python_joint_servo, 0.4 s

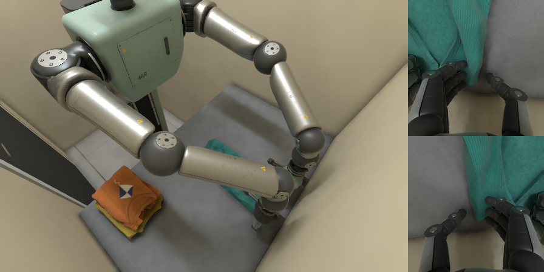R joints 83 1 -109 41 -66 8 46, 680 -55 21, 8 6 -99, 3 100 6, 35, tips 0 -27 145, 23 25 146, 0 25 146, -23 26 147. L joints 85 5 -112 44 -64 12 41, 686 94 23, 7 -7 -100, 3 100 -6, 35, tips 0 27 145, 23 -25 146, 0 -25 147, -23 -25 146. Torso joints 747. Base. Camera 633 -310 785, -39 42 -82, 75 66 -2
right.servo_j([1.454, 0.018, -1.896, 0.720, -1.159, 0.143, 0.797])
right.gripper.move(0.035)
right.move_thumb(0.000, -0.027, 0.145)
right.move_index(0.023, 0.025, 0.146)
right.move_middle(0.000, 0.025, 0.146)
right.move_ring(-0.023, 0.026, 0.147)
left.servo_j([1.482, 0.095, -1.956, 0.765, -1.126, 0.215, 0.715])
left.gripper.move(0.035)
left.move_thumb(0.000, 0.027, 0.145)
left.move_index(0.023, -0.025, 0.146)
left.move_middle(0.000, -0.025, 0.147)
left.move_ring(-0.023, -0.025, 0.146)
torso.move(0.747)
base.move(0.000, 0.000, 0.000)

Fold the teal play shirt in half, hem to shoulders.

right.servo_j([1.444, 0.008, -1.904, 0.696, -1.152, 0.150, 0.787])
right.move_index(0.023, 0.026, 0.146)
left.servo_j([1.468, 0.079, -1.965, 0.733, -1.116, 0.225, 0.704])
left.move_middle(0.000, -0.026, 0.147)
left.move_ring(-0.023, -0.024, 0.146)
